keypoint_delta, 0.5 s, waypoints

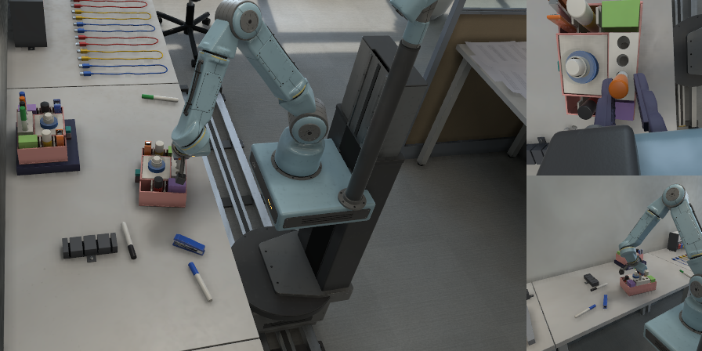R -60 1175 1314, -17 85 50, 95 1 31, 22. Base. Camera 1313, 11 67 73, 99 -16 0

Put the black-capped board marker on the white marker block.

R502466468485501495514501505 B500500500
